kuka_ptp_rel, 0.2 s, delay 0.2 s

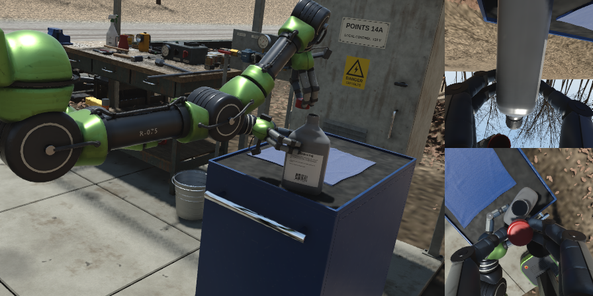R joints 9 85 50 31 -101 125, 812 -299 1174, 21 -14 -97, -56 -83 0, 30, tips 0 -24 144, 12 23 146, -12 25 146. L joints -27 67 33 23 -18 -120, 835 -297 1043, 25 -95 -17, 97 26 0, 49, tips 0 32 144, 12 -35 147, -12 -35 147. Torso joints 437. Camera -268 -878 1428, 75 58 -32, 64 -76 10

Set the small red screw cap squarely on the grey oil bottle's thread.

R: PTP_REL {A1 0.35, A2 1.88, A3 -5.30, A4 -1.05, A5 3.46, A6 -1.50}
R: GRIP(15.2)
L: GRIP(34.0)
